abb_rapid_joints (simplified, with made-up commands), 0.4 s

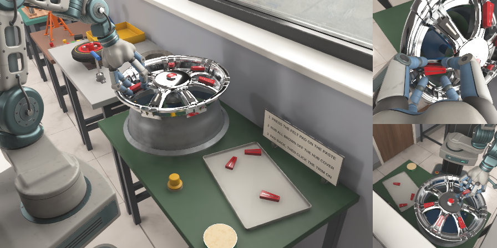R joints -77 64 9 116 19 42 85, 490 165 216, 26 -19 -95, 5 -98 21, 50, tips 0 -36 157, 34 0 156, 0 33 156, -38 0 157. Torso joints 445. Base. Camera -168 -602 747, 62 53 -58, 61 -79 -7
MoveAbsJ [-77.3,63.6,8.9,115.5,19.3,41.5,84.5], v10, fine, tool0;
g_MoveTo 50.2;
Set_thumb [0.0,-36.3,156.7];
Set_index [34.3,0.0,156.3];
Set_middle [0.0,32.9,156.3];
Set_ring [-37.9,0.0,156.7];
Set_torso [445.2];
Set_base [0.0,0.0,0.0];

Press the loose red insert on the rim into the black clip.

MoveAbsJ [-77.4,63.5,8.4,115.4,19.6,42.1,84.4], v10, fine, tool0;
g_MoveTo 54.9;
Set_thumb [0.0,-37.5,156.7];
Set_index [37.0,0.0,157.7];
Set_middle [0.0,36.9,157.6];
Set_ring [-36.6,0.0,157.6];
